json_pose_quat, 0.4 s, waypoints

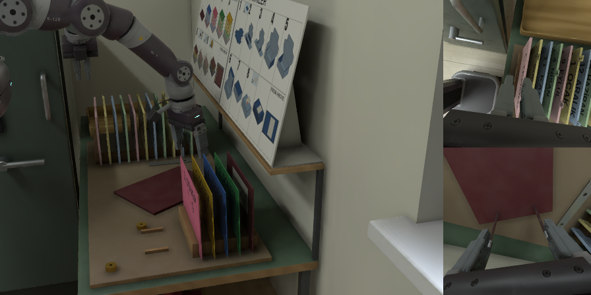R 589 24 861, 14 8 -99, -52 86 0, 85. L 321 268 1026, -1 37 -93, 100 1 0, 15. Base. Camera 374 -1288 1391, 21 91 -37, 97 -23 -2
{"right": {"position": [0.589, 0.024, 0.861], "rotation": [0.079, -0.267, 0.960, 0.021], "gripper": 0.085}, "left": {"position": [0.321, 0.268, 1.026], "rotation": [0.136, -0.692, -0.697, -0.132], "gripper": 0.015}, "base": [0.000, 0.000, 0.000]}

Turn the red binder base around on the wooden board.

{"right": {"position": [0.590, 0.022, 0.862], "rotation": [0.082, -0.241, 0.967, 0.020], "gripper": 0.074}, "left": {"rotation": [0.137, -0.696, -0.692, -0.134]}, "base": [0.001, -0.001, 0.000]}
